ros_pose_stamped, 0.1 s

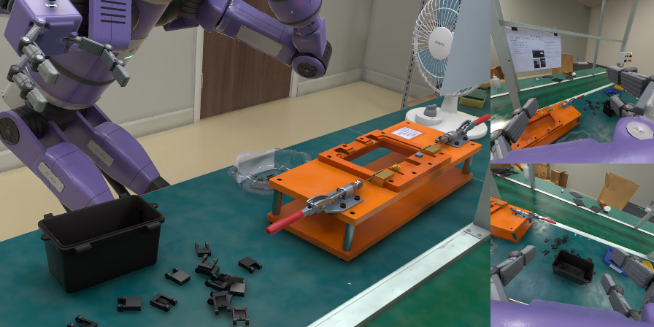R 386 -515 255, 83 -24 -50, -23 -97 8, 128. L 517 -62 391, 56 -82 -7, -79 -56 26, 128. Camera 952 -1192 544, -37 83 -42, 90 44 7
right_pose: {position: {x: 0.3862, y: -0.5146, z: 0.2549}, orientation: {x: 0.862, y: -0.082, z: 0.492, w: 0.090}}
right_gripper: {position: 0.1279}
left_pose: {position: {x: 0.5166, y: -0.0617, z: 0.3915}, orientation: {x: 0.686, y: -0.253, z: 0.556, w: 0.395}}
left_gripper: {position: 0.1280}

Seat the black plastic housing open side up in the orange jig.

right_pose: {position: {x: 0.3858, y: -0.5139, z: 0.2541}, orientation: {x: 0.862, y: -0.082, z: 0.492, w: 0.090}}
left_pose: {position: {x: 0.5152, y: -0.0626, z: 0.3913}, orientation: {x: 0.686, y: -0.253, z: 0.556, w: 0.395}}
